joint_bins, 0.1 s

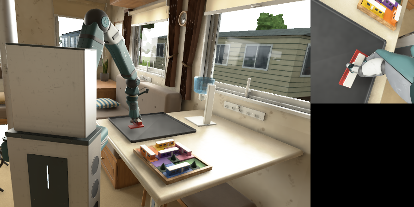R joints 27 10 132 37 136, 402 -161 52, 58 18 -80, -76 -24 -60, 0, tips 58 39 117, 21 42 117, 5 40 64. Torso joints 474. Base. Camera -710 -370 449, 97 8 -25, 10 -99 7

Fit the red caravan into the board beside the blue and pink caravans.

135 122 129 133 115 0 128 128 128 128 128 128 128 128 128 128 128 128 128
